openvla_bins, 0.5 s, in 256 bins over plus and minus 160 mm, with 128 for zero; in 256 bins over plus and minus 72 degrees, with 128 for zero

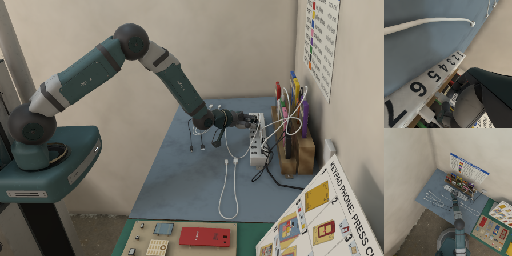R 258 -13 1136, 97 21 -12, 18 -34 92, 4, tips 18 33 107, 18 59 109, 6 45 63. Base. Camera 606, -11 -88 -46

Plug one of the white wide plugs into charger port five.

128 131 130 128 128 127 0 128 128 128 128 128 128 128 128 128 128 128 128
